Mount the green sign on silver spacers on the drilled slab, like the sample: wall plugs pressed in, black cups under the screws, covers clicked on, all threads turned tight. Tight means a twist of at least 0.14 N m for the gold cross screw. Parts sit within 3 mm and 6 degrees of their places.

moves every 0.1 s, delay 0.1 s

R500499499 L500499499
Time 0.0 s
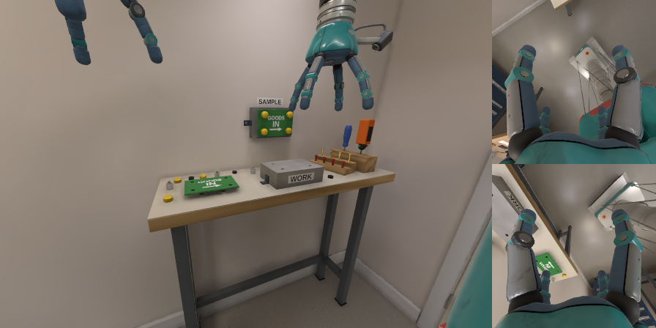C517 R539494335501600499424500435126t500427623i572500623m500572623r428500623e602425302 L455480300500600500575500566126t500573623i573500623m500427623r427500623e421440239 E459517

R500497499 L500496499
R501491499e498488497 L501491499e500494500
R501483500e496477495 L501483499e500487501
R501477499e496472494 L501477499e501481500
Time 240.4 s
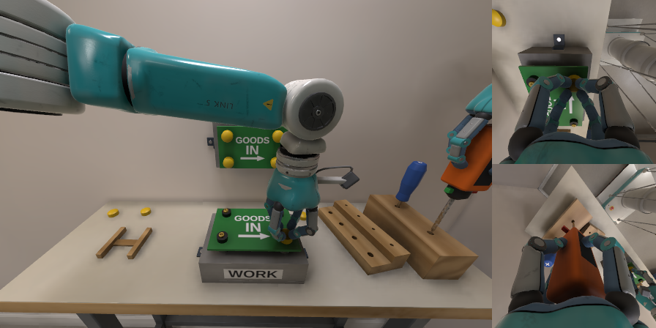C525 R598529311499600498400499501035t500478622i524500622m500526622r476500622e638461253 L518559305499600500570501429013t500512621i514500621m500486621r485500621e449492292 E500525

R500504499 L500487498i508500502m500492502r492500502
L499477499r496500501
L496476500i502500500m500498500
R500498499 L492479502t500504500i504500500m500496500r496500500
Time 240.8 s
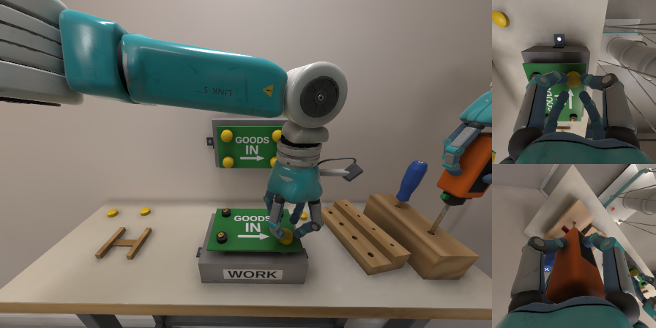C525 R598532312500600498400500501035t500478622i524500622m500526622r476500622e637463254 L518554305499600500570500429029t500521623i521500623m500479623r478500623e448489292 E500525

Ri453501457 L484484505t500506500i505500500m500495500r495500500
L475490507t500505500
L464498511
L455503514
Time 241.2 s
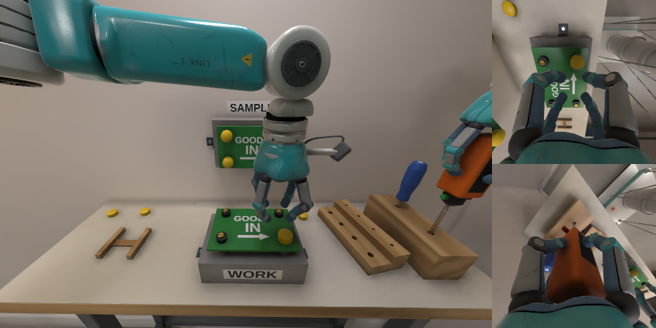C525 R598532311500600498400500501035t500478622i524500622m500526622r476500622e637463254 L511547307499600500570500429038t500526623i526500623m500474623r475500623e441485295 E500525

L451506516
L450507516
L450508516e457505494
L449508516
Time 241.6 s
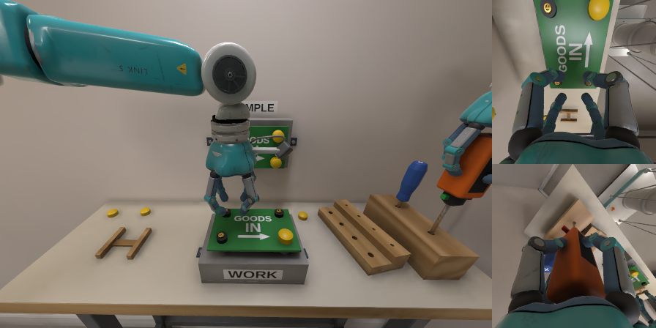C525 R598532311500600498400500501035t500478622i524500622m500526622r476500622e637463253 L491550314500600500570500429040t500527623i527500623m500473623r474500623e422486295 E500525

L449508516
L450507516
L451507515
L450507516
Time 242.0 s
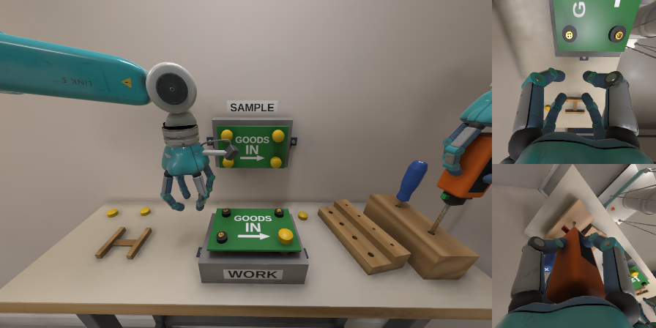C525 R598532311500600498400500501035t500478622i524500622m500526622r476500622e637463253 L468554322500600500570500429040t500527623i527500623m500473623r473500623e405487291 E500525

L450508516
L450508516501500500500
L450507516
L450507516
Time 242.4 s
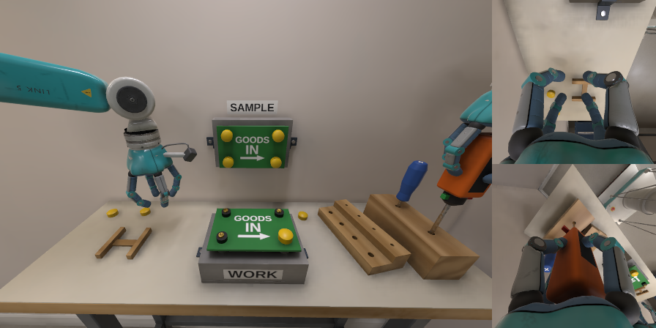C525 R598532311500600498400500501035t500478622i524500622m500526622r476500622e637463253 L446558329500600500570500429040t500527623i527500623m500473623r473500623e392486285 E500525

L450507516
L450508516
L450508517
L451508516
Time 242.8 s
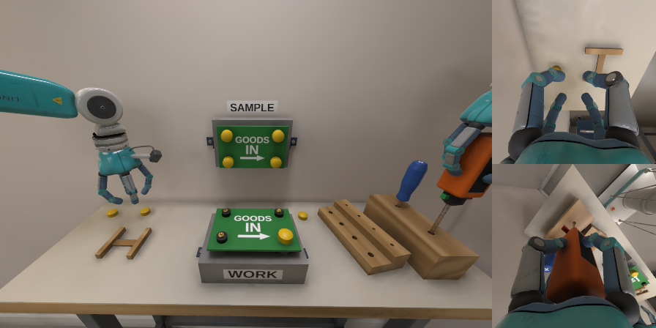C525 R598532311500600498400500501035t500478622i524500622m500526622r476500622e637463253 L424562337500600500570500429040t500527623i527500623m500473623r473500623e384487280 E500525

L454510514
L460513512
L471516509
L482518506
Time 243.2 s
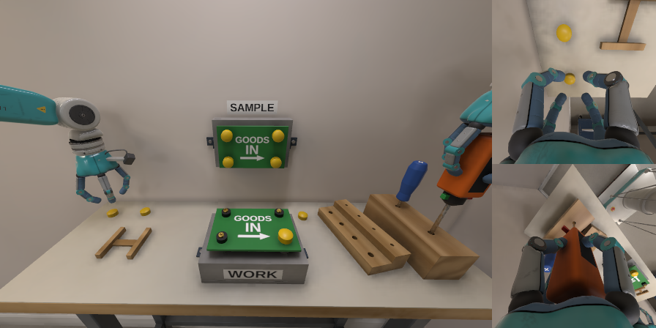C525 R598532311500600498400500501035t500478622i524500622m500526622r476500622e637463253 L404567344500600500570500429040t500527623i527500623m500473623r473500623e383489279 E500525

L491519503
L496518500
L499511499
L500503499
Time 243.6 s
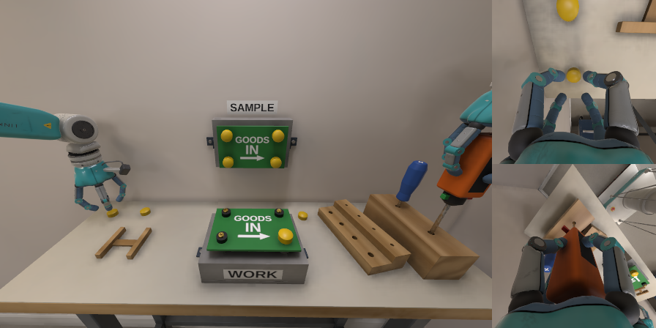C525 R598532311500600498400500501035t500478622i524500622m500526622r476500622e637463253 L399575346500600500570500429040t500527623i527500623m500473623r473500623e386495279 E500525

hold
hold
hold
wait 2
R500507499 L500503499
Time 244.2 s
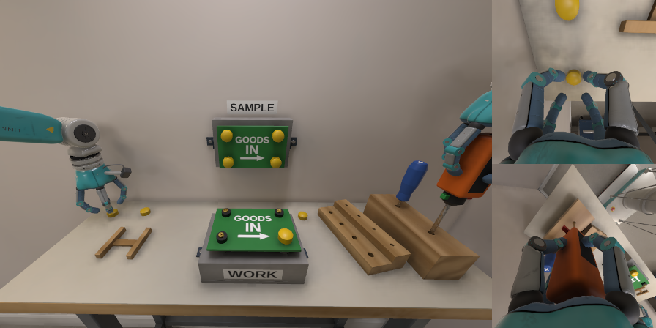C525 R598532311500600498400500501035t500478622i524500622m500526622r476500622e637463253 L399577346500600500570500429040t500527623i527500623m500473623r473500623e387495280 E500525

R500517499 L501509499
R500523499 L501513499
R500524499 L500513499t500496500i495500500m500504500r504500500
R500519499 L500510499t500488500i488500500m500512500r512500500
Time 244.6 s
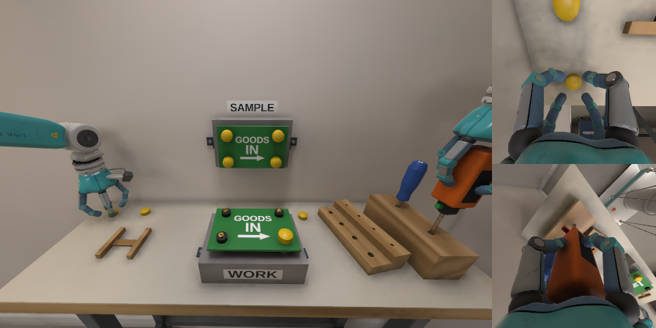C525 R598539311500600498400500501035t500478622i524500622m500526622r476500622e637466254 L399580346500600500570500429040t500527623i527500623m500473623r473500623e389497280 E500525

R500511499 L500506499i488500500m500512500r512500500
R500503499 Lt500498500i496500499m500504499r504500499
R500500500t500532478i460501472m499457468r541501468 Lt500496497i491500496m500508496r508500496
Rt500512495i484500494m500482493r517500493 Lt500492495i487500493m500513493r513500493
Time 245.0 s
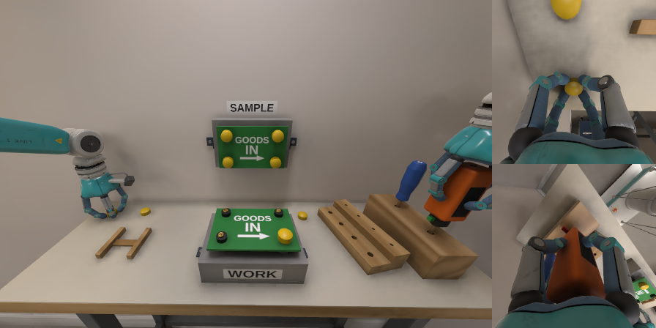C525 R598545311500600498400500501035t500478622i524500622m500526622r476500622e637469256 L399583346499600501570501429024t500518624i519500624m500481624r481500624e390499281 E500525

R500498500t500499500i500500501m500500501r500500501 Li487500494
Rt500498500i501500500m500501500r498500500 L500502498r512500495
Rt500497500i502500500m500502500r498500500 L500501498
Rt500497499i503500499m500503499r497500499 L500494498
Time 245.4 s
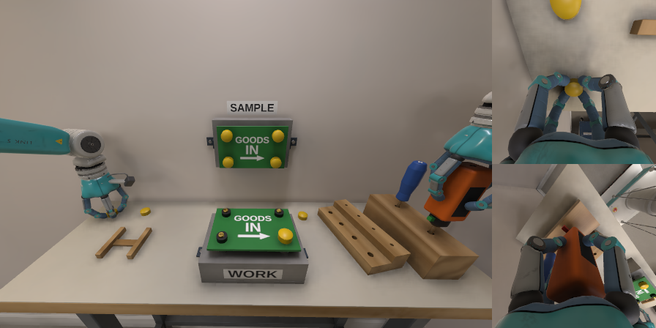C525 R598545312500600498400500501040t500475623i526500623m500528623r473500623e637468256 L399583346500600501570501429022t500517622i518500622m500482622r482500622e390499281 E500525

Rt500490500i510500499m500509500r491500500 L501485498
Ri511500499r492500500 L506477498
R500497499t500493501i507500500m500504501r494500501 L513474496
R500488499 L524474493
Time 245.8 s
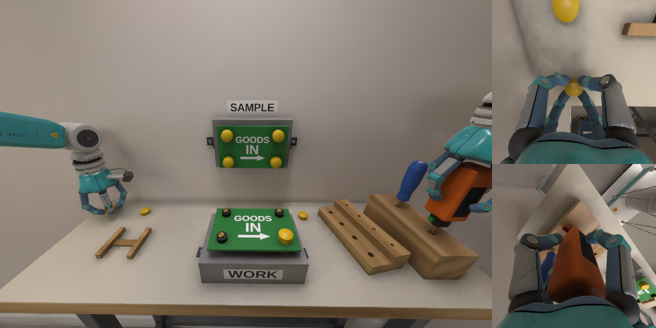C525 R598545312500600498400500501054t500467622i534500623m500535623r467500622e637468255 L400578345500600500570500429022t500517622i518500622m500482622r482500622e387496280 E500525

R500477499e500487498 L535475490
R500464498i499500501 L542477488
R500455498t500504500i497500501m500495500r504500500 L546480486
R500454498500498500500t500505500i490500500m500494500r505500500 L549481486
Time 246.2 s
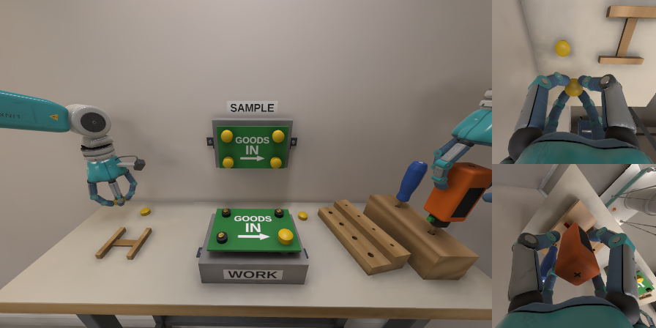C525 R598536312500600498400500501058t500465623i536500623m500535623r464500623e637464254 L414568342499600500570501429022t500517622i518500622m500482622r482500622e385490280 E500525

R499459499500495500500t500505500i495500500m500494500r505500500 L549481487
R497471501500495500500t500505500i494500500m500494500r505500500 L549480487
R494483503500496500500t500502500i499500500m500498500r502500500 L549480486
R488494505500495500500t500509497i485500495m500485495r514500496 L549481486
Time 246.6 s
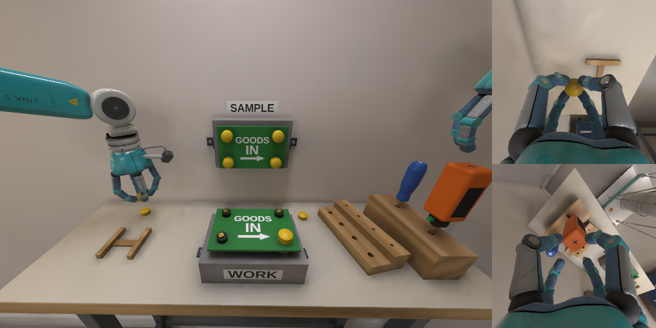C525 R597519312500600498400500496046t500470623i530500623m500529623r470500623e637458252 L436560336499600500570501429022t500517622i518500622m500482622r482500622e390487284 E500525

R482504508500494500500t500502500i498500500m500499500r503500500 L549481487
R475516513500492500500t500508498i488500496m500488496r512500496 L548481487
R469525516500490500500t500498502i505500502m500505502r496500502 L549481486
R466531518500488500500 L549481487
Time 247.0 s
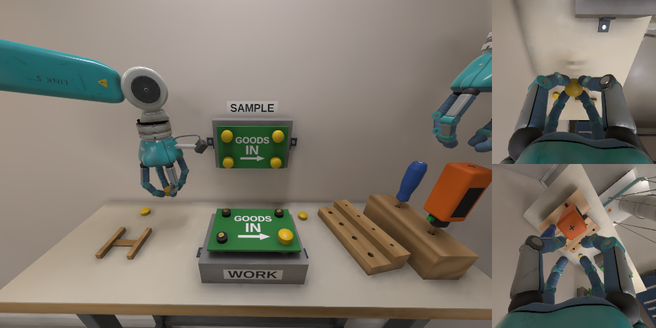C525 R590521316500600498401500487033t500476622i523500622m500522622r477500622e634460259 L457552330499600501570501429022t500517622i518500622m500482622r482500622e399485289 E500525

R465532518500487500500i506500502r494500502 L548482487
R464533518501487500500t500498500 L544486487
R464533518501488500500e471519528 L538491489
R464532518501488500500 L528499492
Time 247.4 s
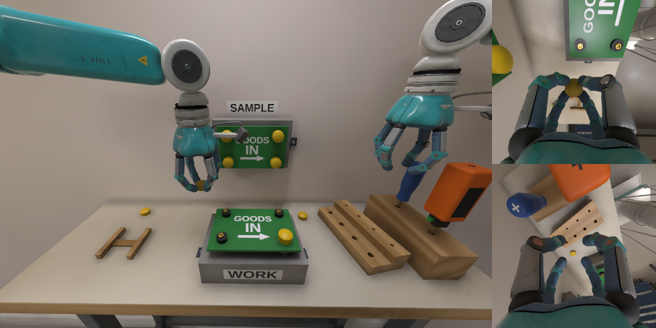C525 R574536324501600498405500468039t500474623i526500623m500526623r474500623e623470273 L478545325499600500570501429022t500517622i518500622m500482622r482500622e413483294 E500525

R464532518501487500500 L518506494
R465533518500487500500 L509513496
R465532518500488500500 L504516498
R465533517501488500500 L501513499
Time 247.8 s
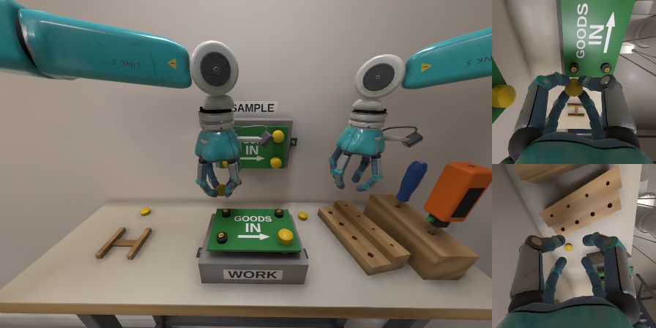C525 R558551333501600498413500451040t500473623i526500623m500526623r473500623e608479284 L487548322499600501570501429022t500517622i518500622m500482622r482500622e421485295 E500525

R468535516501487500500 L500508499
R475535513501488500500 L500504499
R482532509501491500500 L500502499
R491528504501494500500 L500501499
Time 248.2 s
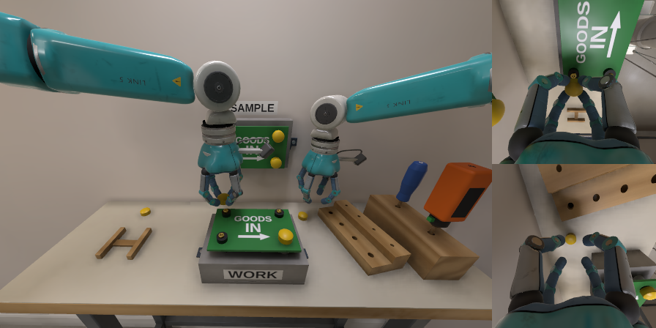C525 R545567340501600498424500435040t500473623i526500623m500526623r473500623e591490290 L487553322500600500570501429022t500517622i518500622m500482622r482500622e422487294 E500525

R497522501 Lt500493497i488501495r512501495
R500511500501499501500 Li488501495r512501495
Li488501495r512501495
R500498499500500500500 Li488501494r512501494
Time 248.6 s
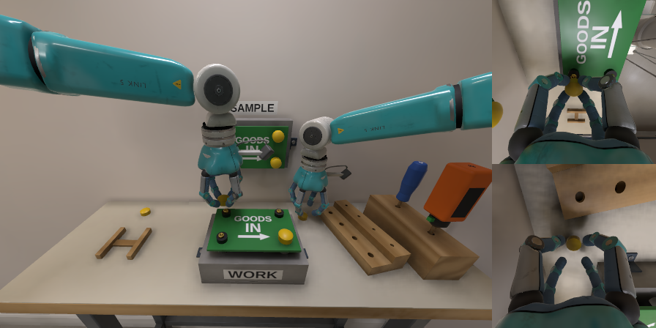C525 R542577341501600499428500431040t500473623i526500623m500526623r473500623e585496290 L487554322500600501570501429022t500517622i518500622m500482622r483500622e422487294 E500525

Li488501494r512501494
Li488502494r512502494
Li488502495r512502495
Li488502495r512502495
Li488502495r512502495
Li488502494r512502494
Li488502494m501511495r512502494
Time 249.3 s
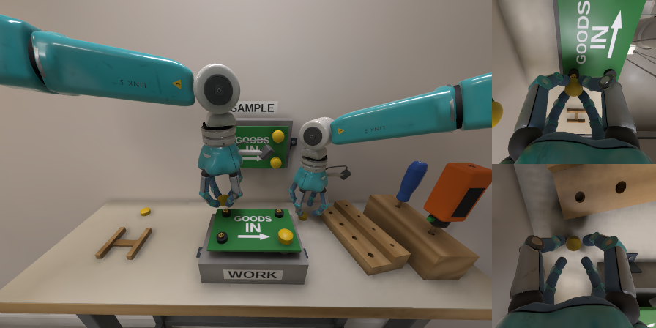C525 R542577341501600499428500431040t500473623i526500623m500526623r473500623e585496290 L487553322500600501570501429022t500517622i518500623m500482622r483500622e422487294 E500525

L500499499501500500500i488502494r512502494
L501504497507500500500i488502494r512502494
L502509495513500500500i488502494r512502494
L502511494517500500500i488502494m501511495r512502494
L502511494516500500500i488502494m501511495r512502494
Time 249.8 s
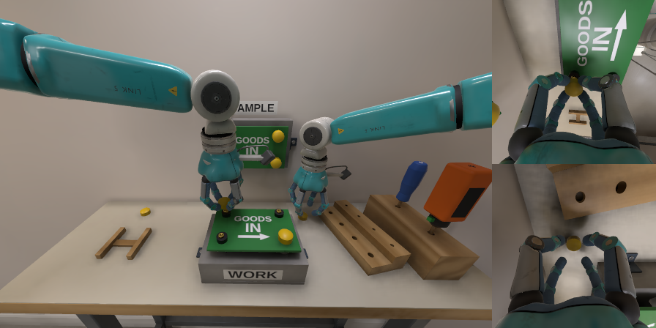C525 R542577341501600499428500431040t500473623i526500623m500526623r473500623e585496290 L488556322500599511570508429022t500517622i518500622m500482622r483500622e421488294 E500525

L501509496510500500500i488502495r512502495
L501506499i488502495r512502495
L500503503i488502495r512502495
L500501505499500500500i488502494m501511495r512502494
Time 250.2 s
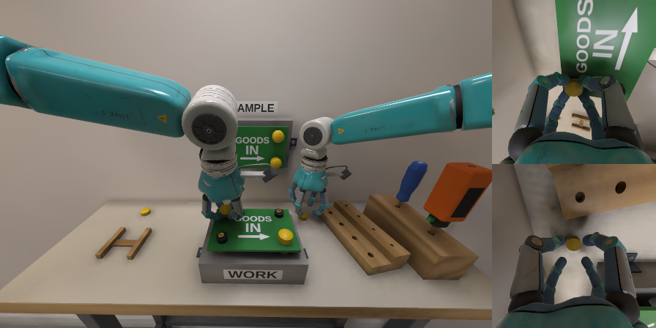C525 R542577341501600499428500431040t500473623i526500623m500526623r473500623e585496290 L488560321500597526570519431022t500517622i518500622m500482622r483500622e420490294 E500525

L500500504493500500500i488502494r512502494
L500499503487500500500i488502494r512502494
L500499503485500500500i488502495m501511496r512502495
L500500502485500500500i488502495m501511496r512502495
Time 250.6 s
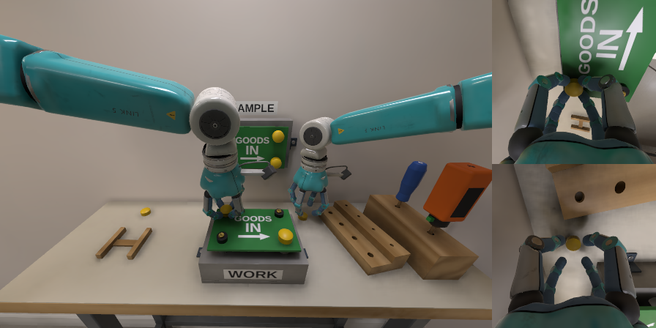C525 R542577341501600499428500431040t500473623i526500623m500526623r473500623e585496290 L488561322499599516570512430022t500517622i517500622m500482622r482500622e421490294 E500525

L500500500490500500500i488502495r512502495
L500501499495500500500i488502494m501511495r513502494
Li488502494m501511495r512502494
Li488502495m501511495r512502495
